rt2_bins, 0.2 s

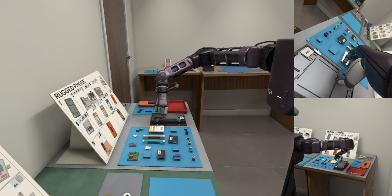R 502 -179 42, 0 0 -100, -9 100 0, 11, tips 15 23 91, 14 57 91, 5 36 62, -9 34 55, -18 33 50. Base. Camera 432 606 411, 18 -93 -32, -98 -18 -4

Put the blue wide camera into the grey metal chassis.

0 102 150 128 127 128 130 220 128 128 128 128 128 128 128 128 128 128 128 128 128 128 128 128 128 128
